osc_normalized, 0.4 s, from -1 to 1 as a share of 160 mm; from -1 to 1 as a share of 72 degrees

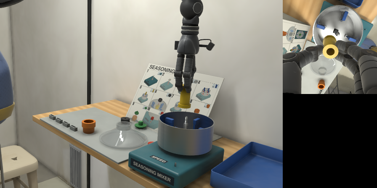R 707 -406 286, -1 -2 -100, -100 -6 1, 24, tips 0 -25 176, 15 22 179, -15 21 178. Base. Camera -327 -744 523, 87 43 -25, 45 -89 5

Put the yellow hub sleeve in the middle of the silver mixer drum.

[-0.144, -0.110, -0.086, 0.001, 0.005, 0.000, 0.88, 0.000, 0.000, 0.000, 0.000, 0.000, 0.000, 0.000, 0.000, 0.000, 0.000, 0.000, 0.001]
